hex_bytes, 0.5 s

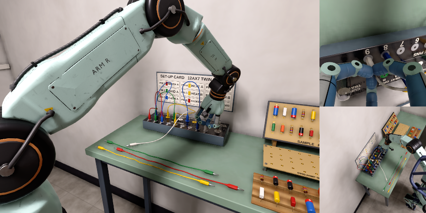R 191 348 718, -15 94 31, -41 -34 84, 0, tips 0 -7 130, 8 3 133, -8 2 134. Base. Camera 428, -1 34 94, 100 3 0

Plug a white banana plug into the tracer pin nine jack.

8017FE805800800800EB4800800800800800800800800800800800800
